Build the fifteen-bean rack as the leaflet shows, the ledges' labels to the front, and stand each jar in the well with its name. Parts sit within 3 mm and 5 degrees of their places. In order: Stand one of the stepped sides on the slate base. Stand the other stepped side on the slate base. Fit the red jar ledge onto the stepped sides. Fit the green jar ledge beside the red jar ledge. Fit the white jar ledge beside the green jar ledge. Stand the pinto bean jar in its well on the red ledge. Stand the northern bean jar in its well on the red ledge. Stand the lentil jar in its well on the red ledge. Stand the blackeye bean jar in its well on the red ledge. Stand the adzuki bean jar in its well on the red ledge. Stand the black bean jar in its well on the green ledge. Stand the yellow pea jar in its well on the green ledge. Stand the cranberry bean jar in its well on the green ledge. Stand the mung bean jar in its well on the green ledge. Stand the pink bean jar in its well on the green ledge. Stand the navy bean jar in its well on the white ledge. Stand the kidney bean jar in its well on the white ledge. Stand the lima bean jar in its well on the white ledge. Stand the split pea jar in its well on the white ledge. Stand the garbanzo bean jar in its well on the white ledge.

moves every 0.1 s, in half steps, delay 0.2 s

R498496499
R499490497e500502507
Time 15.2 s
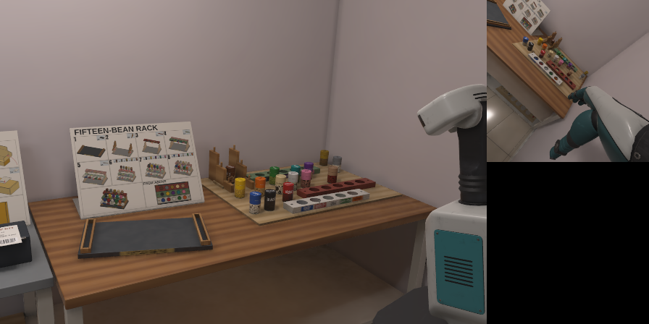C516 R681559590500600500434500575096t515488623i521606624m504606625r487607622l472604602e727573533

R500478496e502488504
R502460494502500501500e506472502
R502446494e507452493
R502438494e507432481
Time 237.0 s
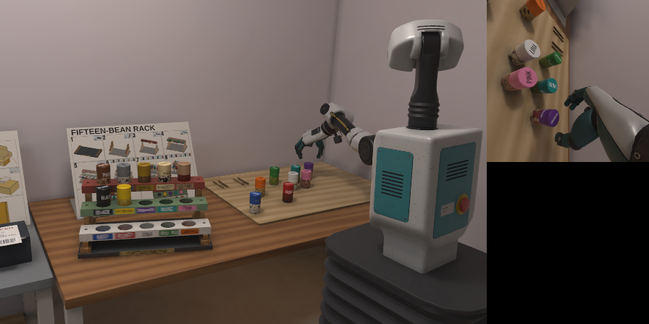C516 R573622713504588547400500507056t515511624i524582626m506582625r490540566l478539559e611587614

R501504494
R501520496
R501536494500500502500
R501544494
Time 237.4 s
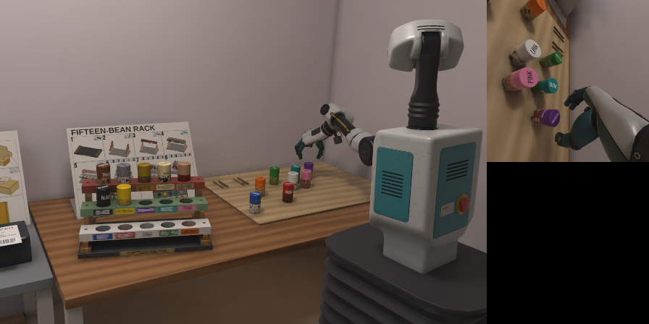C516 R573624712504588547400500507056t515511624i524582626m506582625r490540566l478539559e611588614

R501538494t500506500i500495500m500495500
R499526494
R499514494i500495500m500495500
Rt500504500i500495500m500495500
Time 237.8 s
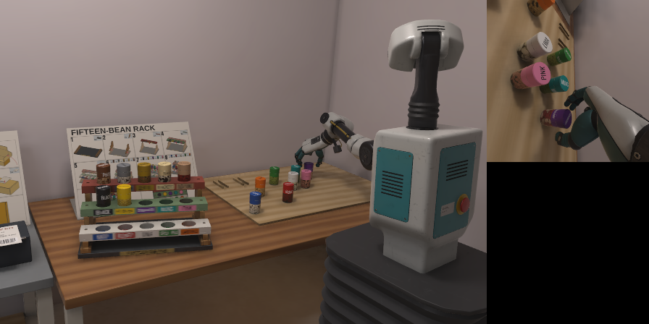C516 R573633712503588547400500507049t515515624i524579626m506579625r490540566l478539559e612592613

Rt500504500i500494500m500495500
Rt500504500i500494500m500495500
Rt500504500i500494500m501495500
Rt500504500i500494500m501495500
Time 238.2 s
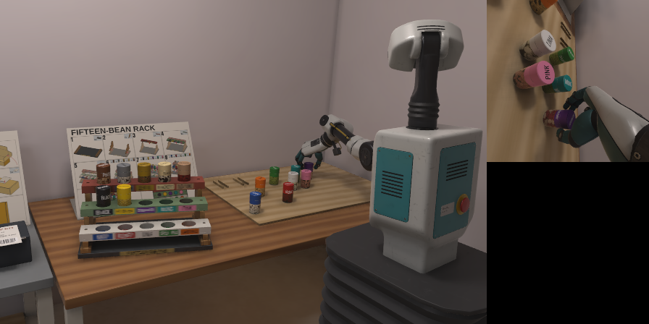C516 R573634712503588547400500507038t515520624i524572626m506573625r490540566l478539559e612592613

Rt500499500i500494500m500495500
Rt500506499i500497499m500498499r500500499
Rt501514497i499496498m499496498r500500497l501501498
Rt502521495i499494498m500494497
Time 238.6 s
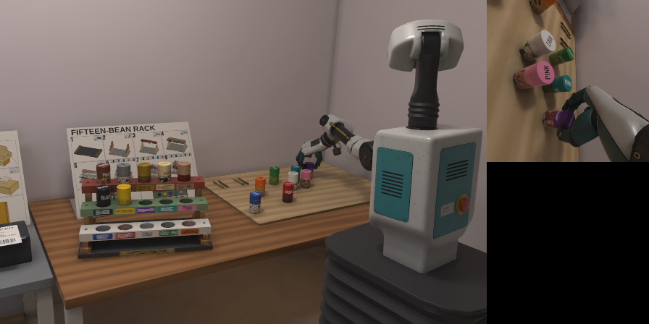C516 R573634712503588547400500507034t515519625i524568626m506569626r490540566l478539559e612592613

Rt502518496r500500497l501501497
R499492494t501518496i499490498m500491497r500500497
R499476494t501517496r500500497l500500498
R497454492500498500500r500500497l500500498
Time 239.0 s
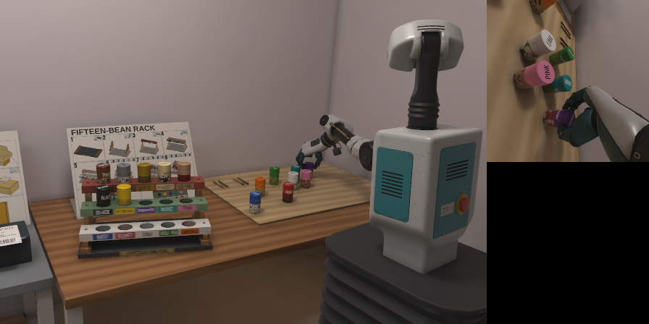C516 R573634712503588547400500507032t515523624i524569626m506570625r490540562l479540556e612592613

R492424487500494500500
R484404478500492500500r500501497l500501498
R473394468500488500500
R465394461500484500500r500501498l500501498
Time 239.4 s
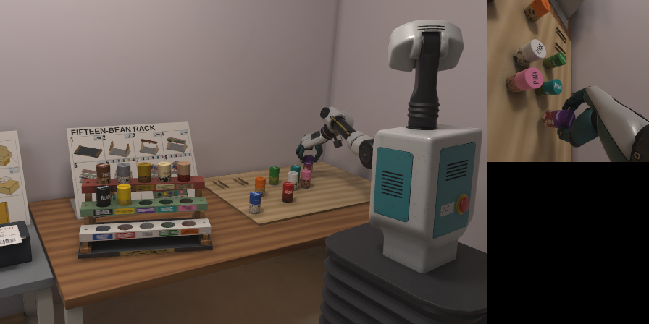C516 R571621711501588547400500503032t515522624i524569626m506570625r490540559l479540554e611589613

R463396459500480498500
R461396460500480498500r499501498l500501498
R461396458498480500500
R463398457498482500500
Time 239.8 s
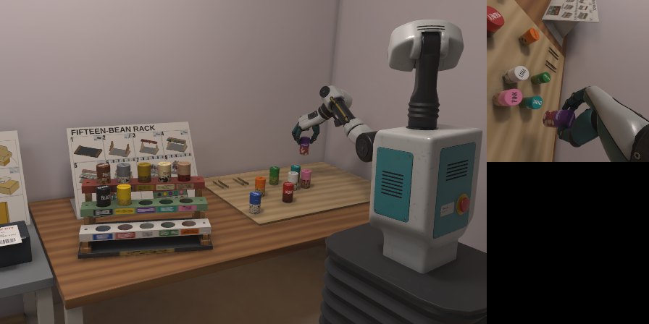C516 R563600704496588547400500491032t515522624i524569626m506570625r490541557l478541552e607582614

R463398459500480500500
R463402461500482500500
R470418466500486500500
R479440473500490500500
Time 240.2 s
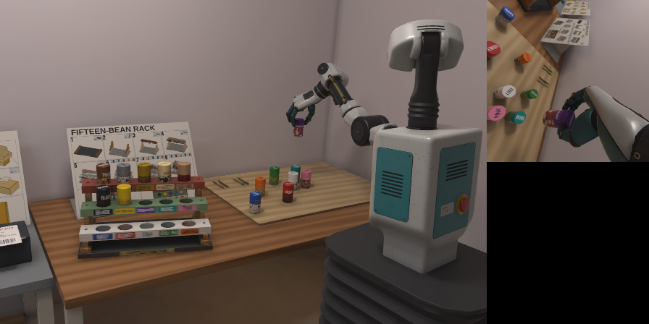C516 R556580696490588546403500478032t515522624i524568626m506570625r490542556l478542551e603568613

R492470485500494500500
R497486492
hold
hold
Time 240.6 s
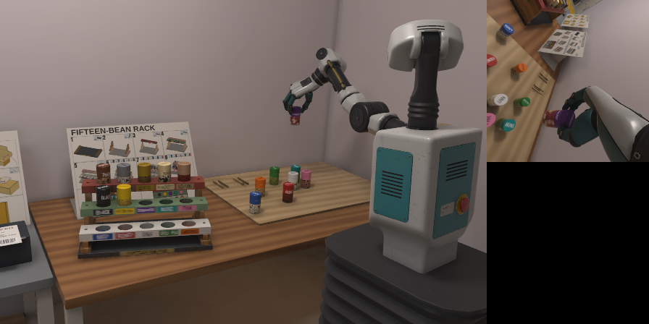C516 R553573693487588545404500473032t515522624i524569626m506570625r490542556l478542551e601561612

hold
B499501503
B498504511
B495508522
B493513534
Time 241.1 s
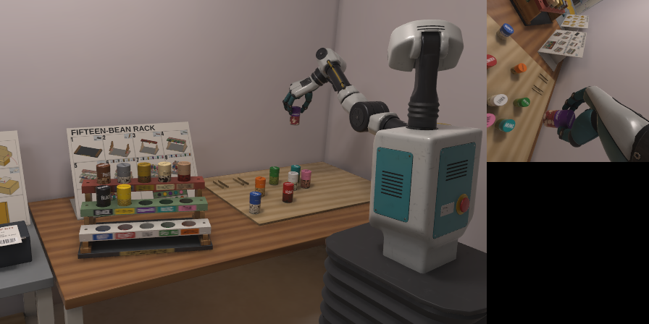C516 R551573693487588545404500472032t515522624i524568626m506570625r490542556l478542551e599561611

B490517544
B488520553
B486523562
B484525568
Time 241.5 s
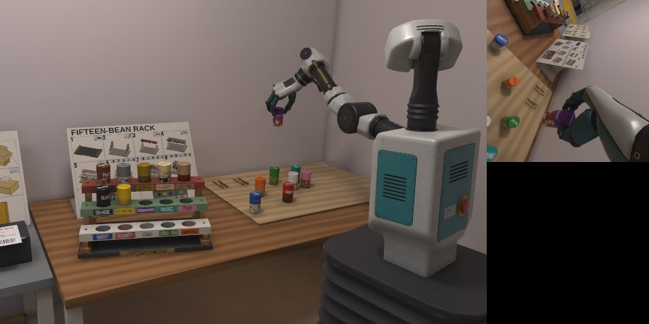C516 R527573679482588543408500461032t515522624i524568626m506570625r490542556l478542551e582561602

B483527573
B482528577
B482528577
B482528576
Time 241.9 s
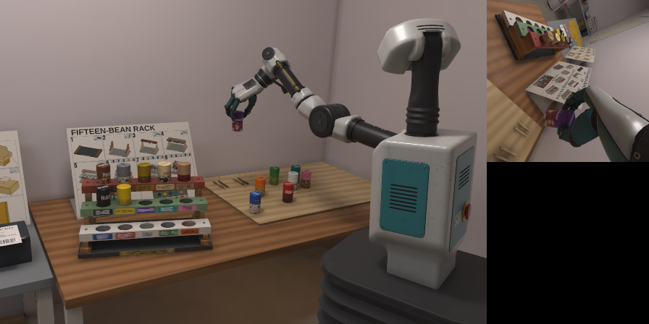C516 R488573646473588538418500443032t515522624i524569626m506570625r490542556l478542551e557561582

B483528574
B484526569
B486523563
B488520554
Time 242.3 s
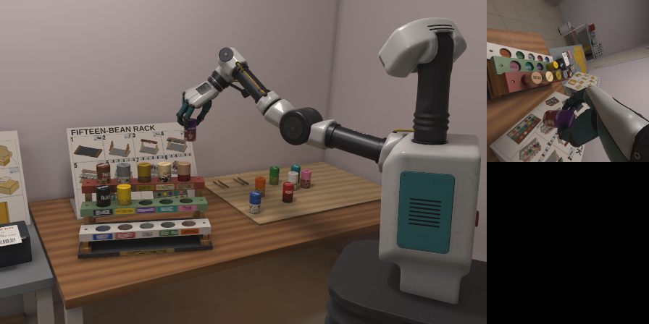C516 R454573602465588531433500426032t515522624i524569626m506570625r490542556l478542551e537561556

B490516544
Rt502517496r500501500 B492513534
B495508522
B498504511
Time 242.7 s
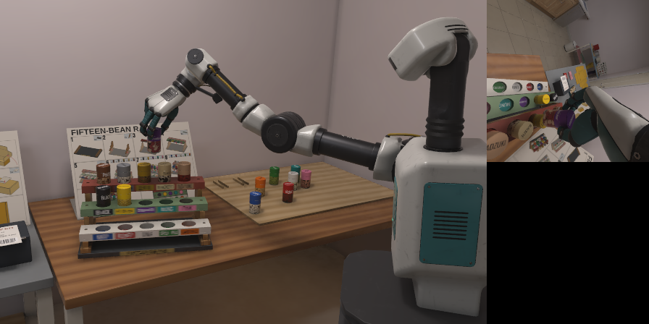C516 R437573568461588526445500416032t515522624i524569626m506570625r490542556l478542551e527561538

hold
hold
hold
hold
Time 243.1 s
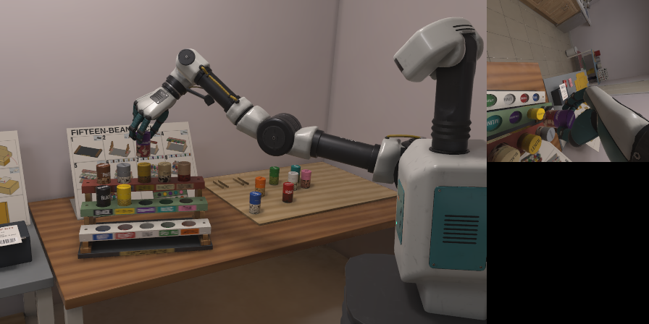C516 R435573562460588524448500415032t516522624i524569626m506569625r490543556l478542551e526561536

hold
hold
hold
hold
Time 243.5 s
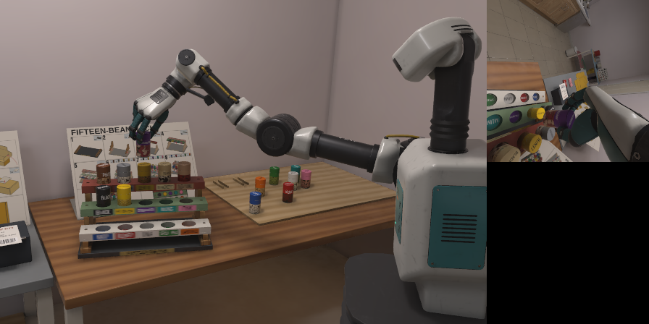C516 R435573562460588524448500415032t516522624i524569626m506569625r490543556l478542551e526561535

hold
hold
R505516496
R505540496
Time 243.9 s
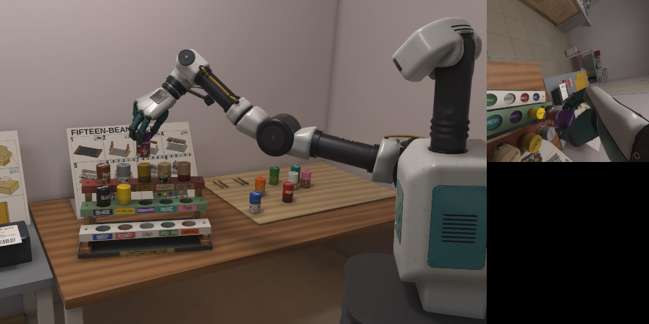C516 R435573562460588524448500415032t516522624i524569626m506569625r490543556l478542551e526561535

R506572499
R504586501
R504598501
R504594501500502500500
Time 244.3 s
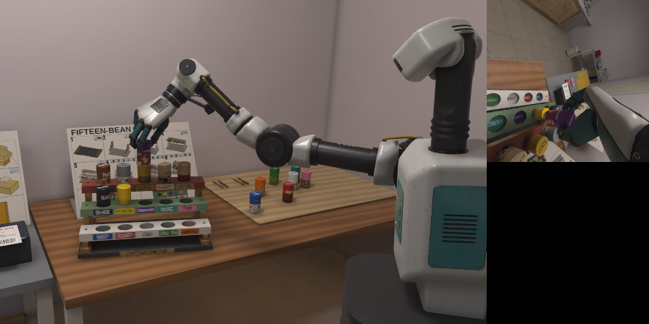C516 R435583562460588524448500415032t516522624i524569626m506569625r490543556l478542551e526575536

R506576499
R504556498
R502536497
R502524497
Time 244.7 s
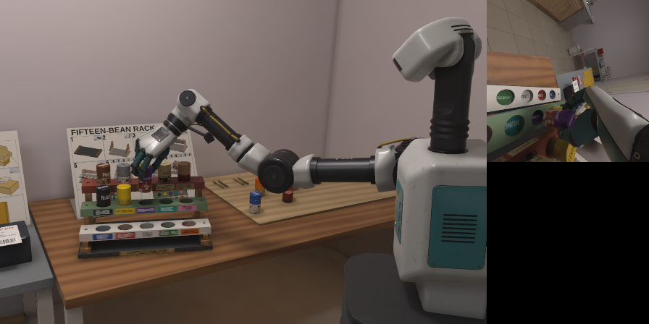C516 R436602563461589525447500415032t516522624i524569626m506569625r490543556l478542551e529588537

R504510498
hold
hold
hold
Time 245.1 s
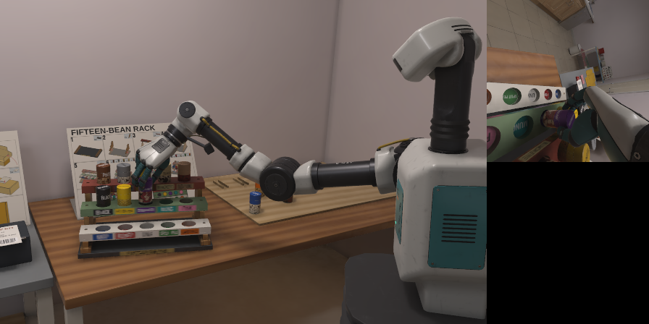C516 R436607563461588525447500415032t516522624i524569626m506569625r490543556l478542551e529590537

R501496496
R501498496
R501502496
R501504496
R502506497
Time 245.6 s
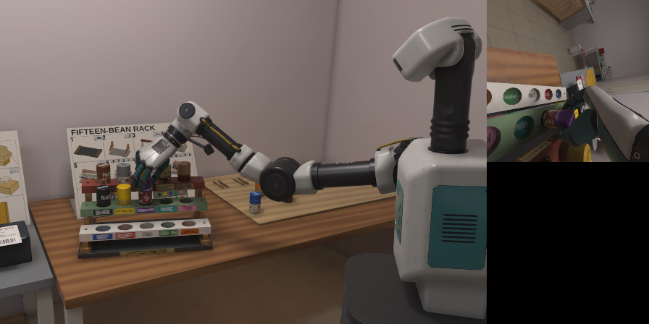C516 R435607563461589525447500415032t516522624i524569626m506569625r490543556l478542551e529590537

R502504497
R502506497
R502506497
R504506498
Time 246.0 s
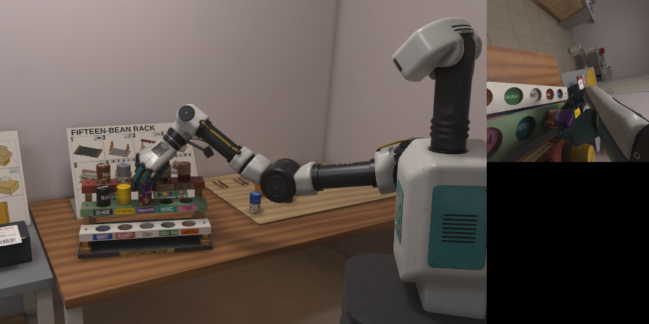C516 R435609563460588525447500415032t516522624i524569626m506569625r490543556l478542551e529591537

R504504498
R502506497
R502506497
R502502497
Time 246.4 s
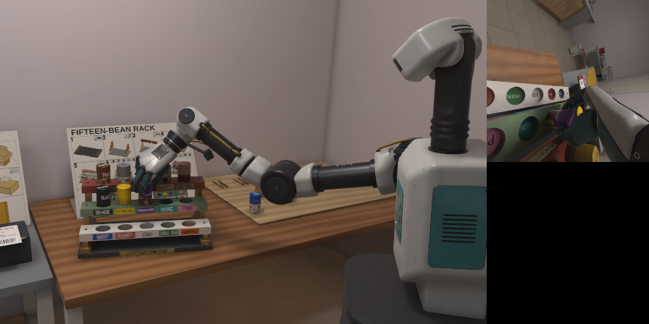C516 R435611563461588525447500415032t516522624i524569626m506569625r490543556l478542551e530593537

hold
R502500497
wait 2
Rt501509499i499495499m500496499
Rt501500500i500500501m500499500
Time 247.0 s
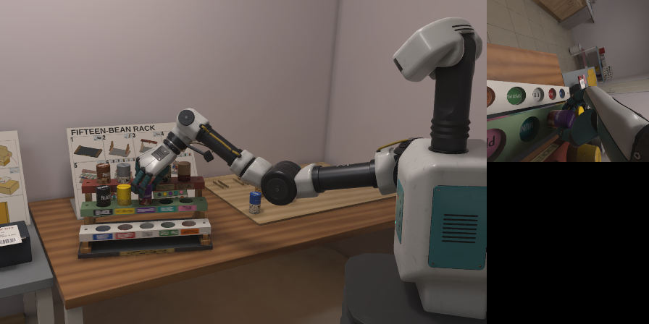C516 R435612563460588525447500415032t515522624i524568626m506569625r490543556l478542551e530593537

Rt500498500i500502500m500502500
Rt500496500i500504500m500504500
Rt500495500i500508499m500506500r500499502l500499501
Rm500505500r500497503l501497503
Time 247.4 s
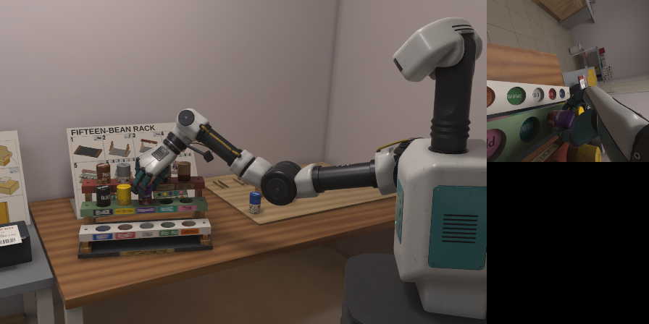C516 R435612563461589525447500415037t515519624i524571626m506572625r490543556l478542551e530593537

Rt500499500i500504500r500498506l501498505
Rt500501500r500499504
R504488498i500499500r500500503l500500502
R504472498r500500502l500500502
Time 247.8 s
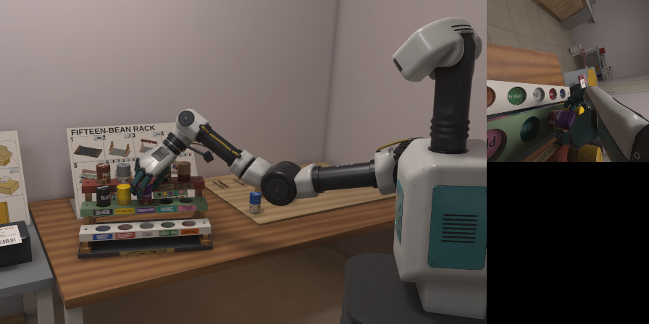C516 R435612563461589525447500415045t515516624i524577626m506576625r490540561l479539555e530593537

R502448501r500500502
R502424508500502500500r500500502
R501410520502506501500t500494500i500506500m500506500r500500502l500500502
R502408530502510501500r500500502
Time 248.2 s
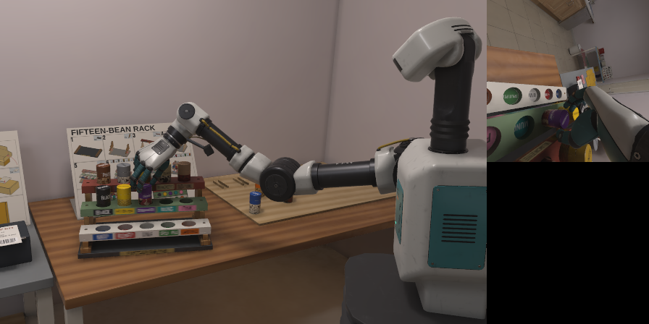C516 R435603564460588525447500415044t515517624i524576625m506577625r490540564l478539557e529587537

R502420533500510500500
R501436527500508500500r500500501l501500501
R502462516
R502482504
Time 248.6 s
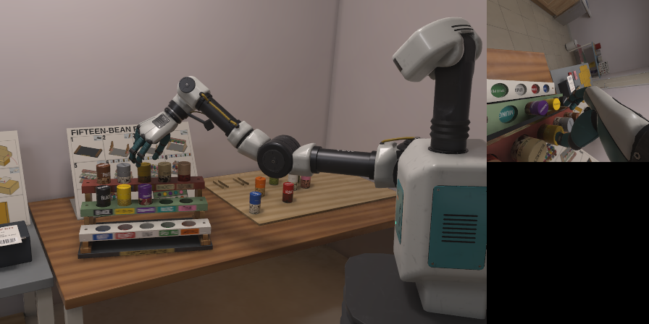C516 R435588570462588527442500419056t515511624i524582625m506582625r490540566l478539559e527572539

hold
R504496498
hold
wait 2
B501499497
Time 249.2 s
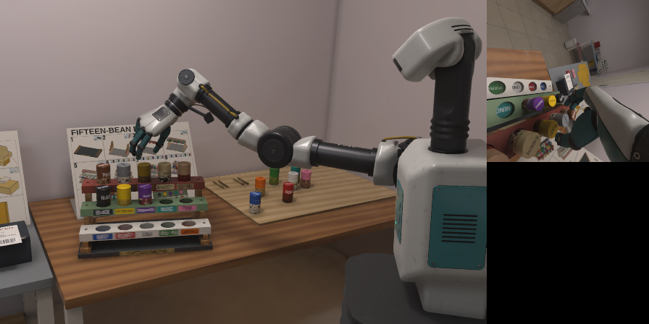C516 R435586571462588528441500419056t515511624i524582625m506582625r490540566l479539559e527570539

B502495489
B504490478
B507485466
B509481454
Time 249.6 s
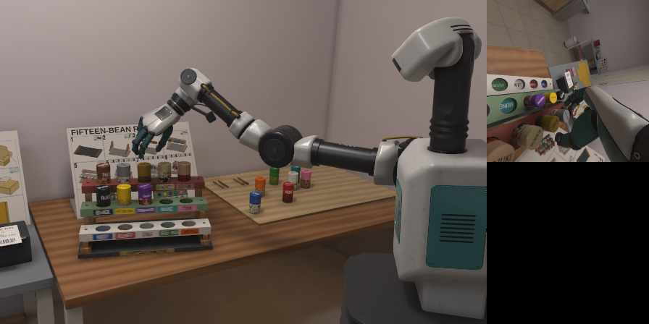C516 R438586578463588529439501421056t515511624i524582625m506582625r490540566l479539559e529570544

B510477445
B511473437
B513470431
B513468426
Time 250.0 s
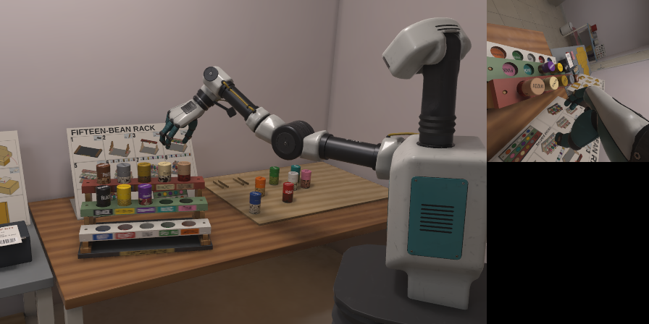C516 R458586614468588535427500432056t515511624i524582625m506582625r490540566l479539559e542570565

B513467423
B514466422
B514468425
B513469428
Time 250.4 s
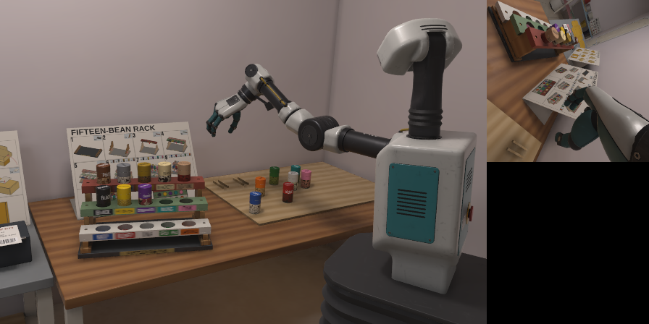C516 R495586659477588541413500451056t515511624i524582625m506582625r490540566l479539559e566570591

B512471432
B510474440
B509478449
B508483459
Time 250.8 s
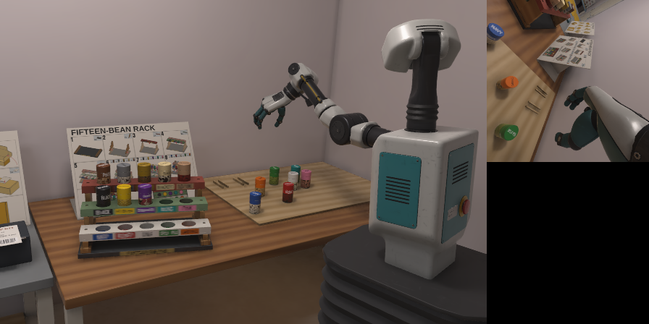C516 R536586690486588545405500469056t515511624i524582625m506582625r490540566l479539559e591570609

B506488470
B504492481
hold
hold
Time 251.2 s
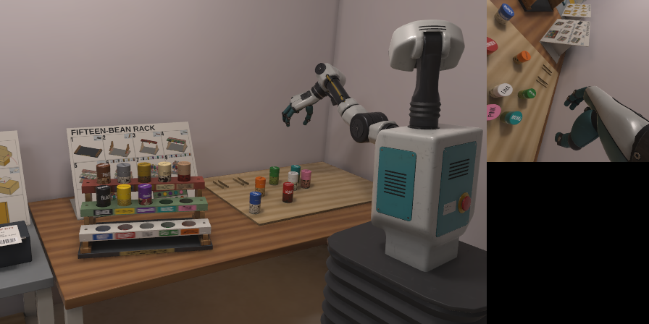C516 R557586701490588546402500479056t515511624i524582625m506582625r490540566l479539559e604570616

hold
hold
hold
R501522496
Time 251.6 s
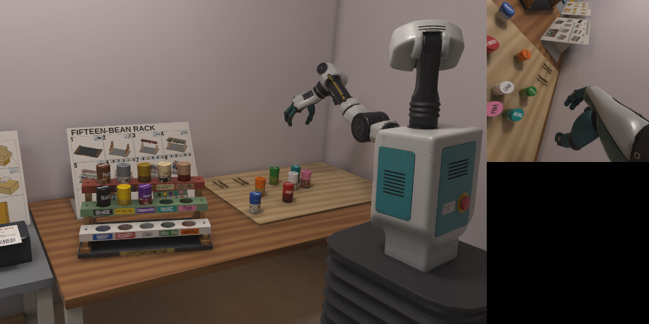C516 R557586701490588546402500479056t515511624i524582625m506582625r490540566l479539559e604570616

R501550494
R501584492
R501602492500502500500
R503614490
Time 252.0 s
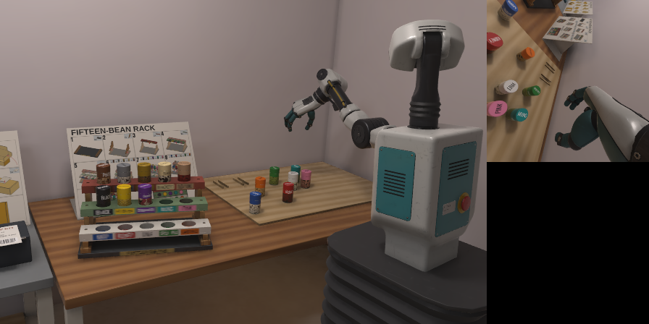C516 R558595701490588546402500479056t515511624i524582625m506582625r490540566l479539559e605579616

R503610492
R501590492
R501564494
R499532494
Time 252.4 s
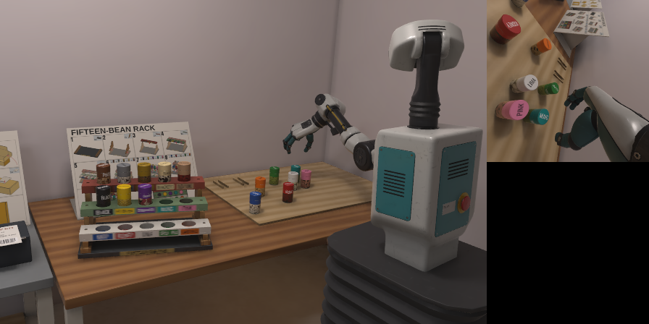C516 R558618700491588546402500480056t515511624i524582625m506582625r490540566l479539559e608595613

hold
hold
R499496496500502500500
hold
hold
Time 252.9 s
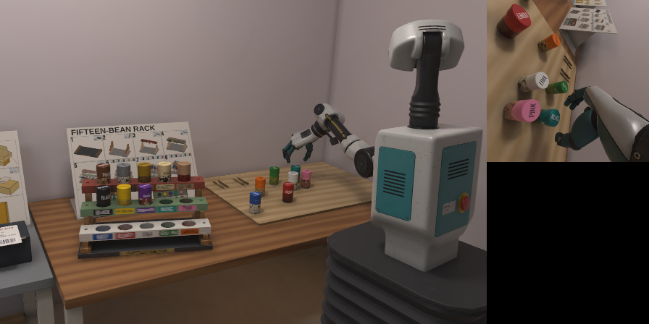C516 R558623700491588546402500480056t515511624i524582625m506582625r490540566l479539559e609597612

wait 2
R499510496
R499526496
R499542494502498500500
R499542496t500506500i500495500m500495500
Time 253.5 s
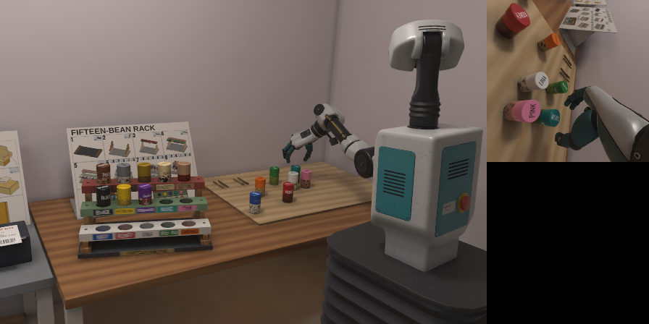C516 R558624700491588546402500481056t515511624i524582625m506582625r490540566l479539559e609598612

R499534494
R499518496i500495500m500495500
Rt500504500i500495500m500495500
R501500496t500504500i500495500m500495500
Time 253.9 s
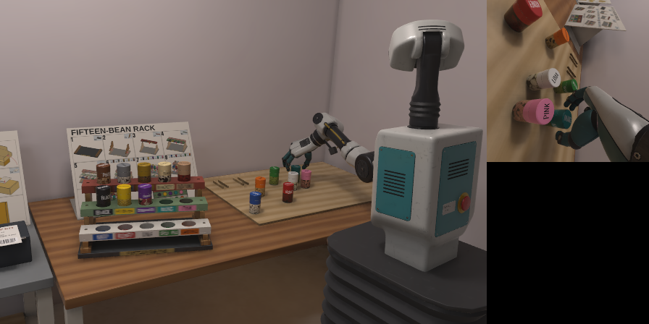C516 R558632700491588547402500480047t515516624i524578625m506578625r490540566l479539559e609601610

Rt500504500i500495500m500495500
Rt500504500i500495500m500495500
Rt500504500i500495500m500495500
Rt500499500i500495500m500495500
